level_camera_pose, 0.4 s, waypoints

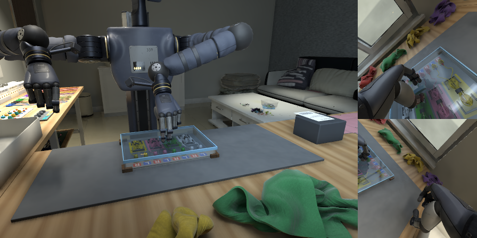R -339 159 572, 0 100 0, 53 0 -85, 11, tips 18 28 107, 17 66 108, 6 43 74, -10 40 66, -21 39 60. L -52 266 656, 2 100 -2, -29 3 96, 28, tips 15 -25 124, 24 -68 125, 7 -68 125, -10 -41 62, -22 -40 56. Base. Camera 324, -1 30 95, 100 2 0
R415540393500600500553500415011t500500500i500500500m500500500r500500500l500500500 L487567414502600498471503596028t500500500i500500500m500500500r500500500l500500500 B500500500

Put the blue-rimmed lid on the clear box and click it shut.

R415540393500600500553500415022t499490501i499510500m500500499 L487565414502600498471503596041t501511500i500490500m499490500r500500504l501501503
